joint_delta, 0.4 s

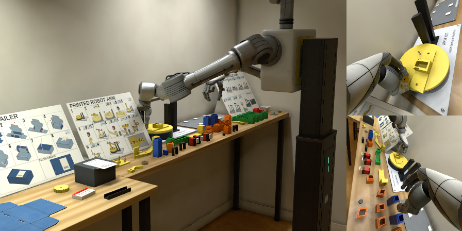R joints 30 51 -37 134 51 -74 21, 527 -156 192, 0 0 -100, 67 75 0, 43, tips 14 21 134, 26 80 135, 7 80 135, -11 43 71. L joints 44 52 -56 94 61 -45 9, 702 243 86, 1 0 -100, -77 64 0, 18, tips 16 -35 134, 26 -70 135, 6 -69 135, -11 -47 60. Torso joints 803. Base. Camera -759 2057 604, 57 -80 -20, -82 -58 0

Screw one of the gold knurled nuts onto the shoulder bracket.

R500500500500500500500501t500500500i500500500m500501500r500500500 L461474530528329436723503t500501500i500498500m500498500r500501500 B500500500
